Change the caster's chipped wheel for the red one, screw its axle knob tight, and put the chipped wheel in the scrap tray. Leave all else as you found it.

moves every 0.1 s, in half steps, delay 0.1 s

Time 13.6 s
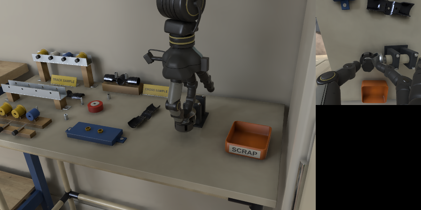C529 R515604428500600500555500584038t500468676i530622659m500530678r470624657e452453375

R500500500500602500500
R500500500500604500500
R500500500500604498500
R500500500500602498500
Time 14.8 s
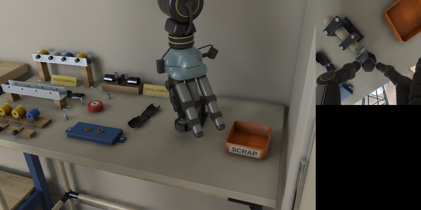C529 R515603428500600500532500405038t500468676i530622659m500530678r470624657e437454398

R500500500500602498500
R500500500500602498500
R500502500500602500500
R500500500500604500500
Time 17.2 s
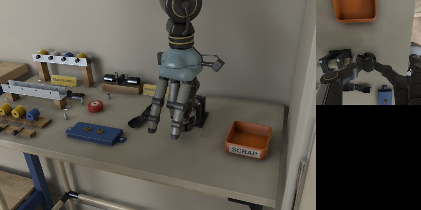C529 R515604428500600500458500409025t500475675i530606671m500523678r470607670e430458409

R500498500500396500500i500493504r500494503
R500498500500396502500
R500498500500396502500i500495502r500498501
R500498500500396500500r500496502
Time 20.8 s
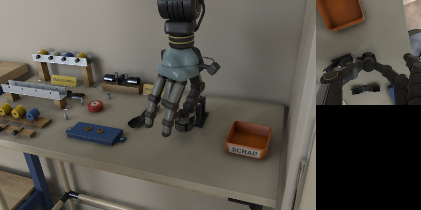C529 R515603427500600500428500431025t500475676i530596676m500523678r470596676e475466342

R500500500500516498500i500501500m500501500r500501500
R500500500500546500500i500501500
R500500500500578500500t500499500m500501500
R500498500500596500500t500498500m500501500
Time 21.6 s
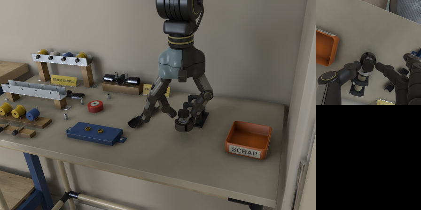C529 R514603427500600500402500520036t500469676i530596676m500528678r470597676e468459352

R500500500500602500500i500516490r500520487
R500500498500604500500i500516489r500516488e476488534
R500498500500604500500i500512491r500510492
R500500500500602500500i500510492r500509492
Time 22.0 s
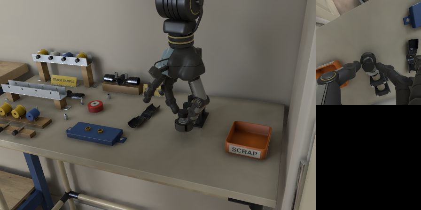C529 R515603427500600500442500581038t500468676i530617663m500529678r470616664e462456361

R500498500500602500500r500508493
R500498500500602500500
R500500500500602500500
R498502500500604500500
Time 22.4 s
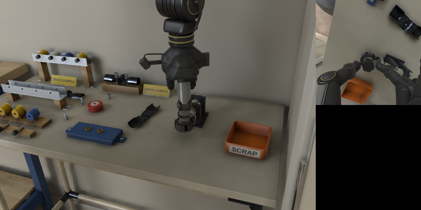C529 R515603427500600500511500599038t500468676i530624658m500529678r470623659e456453368

R498500500500604498500
R500498500500602498500
R500498500500602500500
R500500500500602500500
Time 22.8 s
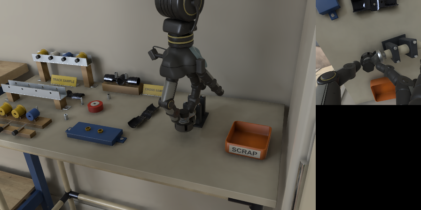C529 R515603428500600500576500565038t500468676i530624657m500529678r470623658e451452376

R500500500500602500500
R500500500500602498500
R500500500500604498500
R498500500500602500500
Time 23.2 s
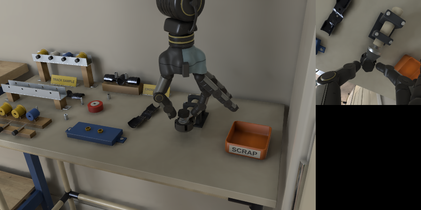C529 R515603427500600500600500497038t500468676i530624657m500529678r470623658e446452384

R500500500500602500500
R500500500500602500500
R500500500500604498500
R500500500500604498500
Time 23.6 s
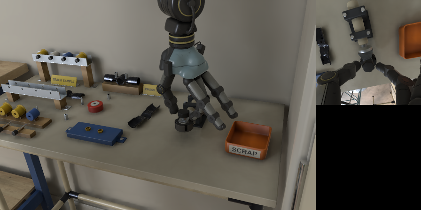C529 R515603428500600500571500430038t500468676i530624657m500529678r470623658e441453392

R500500500500602498500
R500500500500602500500
R500500500500602500500
R500500500500602500500
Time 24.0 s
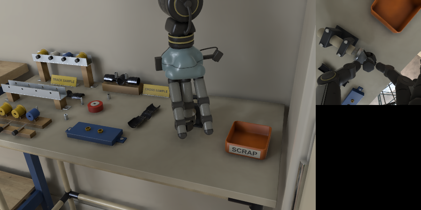C529 R515603428500600500505500400038t500468676i530624657m500529678r470623658e435455401

R500502500500602500500
R500502500500602500500
R500500500500604498500
R500500500498602498500t500499500
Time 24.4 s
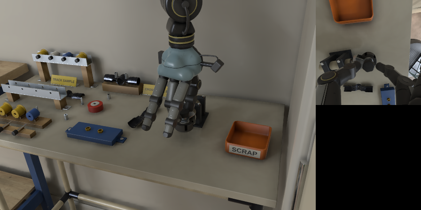C529 R515603428500600500436500423037t500469676i530624657m500529678r470623658e430458409

R500500500498574500500
R502500500500534500500
hold
hold
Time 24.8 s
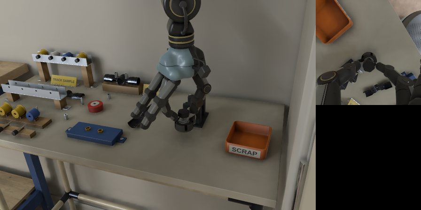C529 R515603428500600500410500457038t500468676i530624657m500529678r470623658e426462416

hold
hold
Rt500502500m500497500
Rt500505500m500495500
Rm500495500
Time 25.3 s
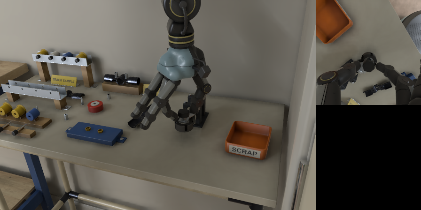C529 R515603428500600500410500456037t500468676i530624657m500529678r470623658e426462416

Rt500505500m500495500
Rt500505500m500499500
Rt500501500m500497499r500501499
Rt500506498i500497503m500488496r500499501
Rt500511496i500493506m500480493r500495504
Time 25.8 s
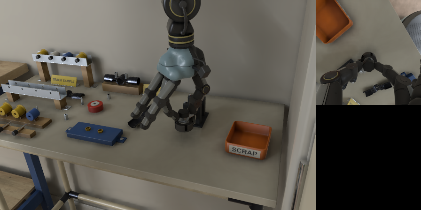C529 R515603428500600500410500456028t500474676i530624657m500525679r470623658e426462416

R500500500500488500500t500513495i500493506m500477491r500492507
R500500500500452500500i500492506r500492507
R500500500500418500500t500514495i500492506m500477491r500492506
R500498498500400500500i500492506r500493505
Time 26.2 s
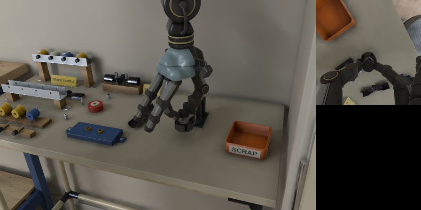C529 R515603428500600500417500444025t500475675i530617664m500523678r470616664e427461414

R500498500500396502500i500492505r500495503
R500500500500396502500i500492505
R500498500500396500500i500492505
R500498500500396500500i500492504
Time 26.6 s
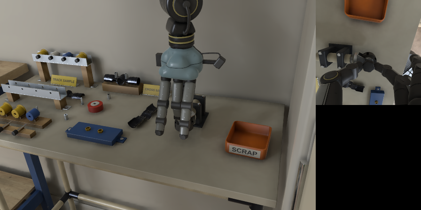C529 R515603428500600500475500403025t500475675i530607670m500523678r470604673e432457406

R500500500500396500500
R500500500500396500500
R500498500500396500500i500496502r500505497
R500500500500394502500
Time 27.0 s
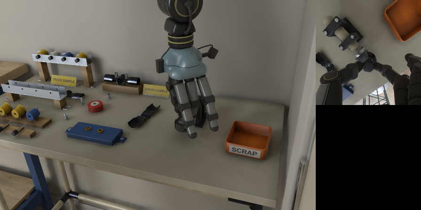C529 R515603428501600500548500412025t500475675i530599675m500523678r470602674e437454397

R500500500500394502500
R500500500500396502500
R500500500500398500500
R500500500500396500500
